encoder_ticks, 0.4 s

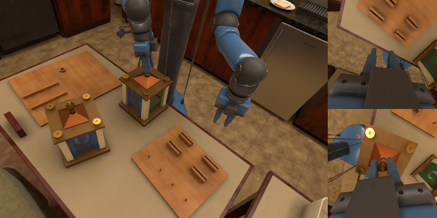R joints -32 9 102 13 -106 -64, 409 52 251, -4 24 -97, 98 18 0, 24. L joints 21 16 88 0 -104 -21, 502 378 220, 0 0 -100, 1 -100 0, 28. Torso joints 836. Base. Camera 992 280 765, -62 -14 -77, -37 92 13
1678,2149,3213,2201,847,1325,24,2289,2229,3052,2049,864,1813,28,836,0,0,2048

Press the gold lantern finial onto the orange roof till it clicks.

1679,2147,3206,2200,855,1323,0,2289,2229,3053,2049,864,1813,28,836,0,0,2048
